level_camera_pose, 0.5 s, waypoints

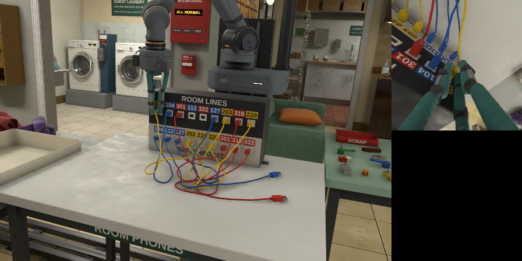R -126 238 1127, 0 100 9, -44 8 -89, 18. Base. Camera 396, 1 26 97, 100 -5 0
R469560532500600509456508411018 B500500500

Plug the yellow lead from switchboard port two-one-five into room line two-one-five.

R469559532500600509456508411009 B500499500
